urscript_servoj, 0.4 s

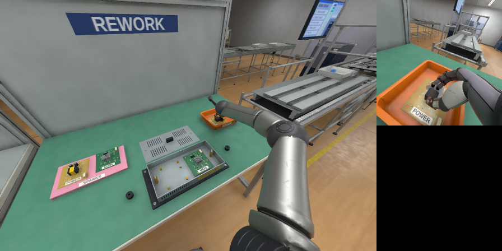R joints 124 58 35 69 -112 -49 123, 615 -515 857, 57 3 -82, 4 -100 -1, 32, tips 12 17 105, 20 62 105, 5 62 105, -9 34 54. Torso joints 621. Base. Camera 127 -43 1305, 68 -36 -63, -47 -88 0
servoj([2.1690, 1.0205, 0.6048, 1.2042, -1.9622, -0.8504, 2.1476])
rq_move(153)
set_thumb([0.012, 0.017, 0.105])
set_index([0.020, 0.062, 0.105])
set_middle([0.005, 0.062, 0.105])
set_ring([-0.009, 0.034, 0.054])
set_torso([0.621])
set_base([0.000, 0.000, 0.0000])

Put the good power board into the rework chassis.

servoj([2.3238, 1.0765, 0.6506, 1.5276, -2.0298, -0.9216, 2.0993])
rq_move(152)
set_index([0.020, 0.061, 0.105])
set_middle([0.005, 0.061, 0.105])
set_base([0.000, 0.000, 0.0001])
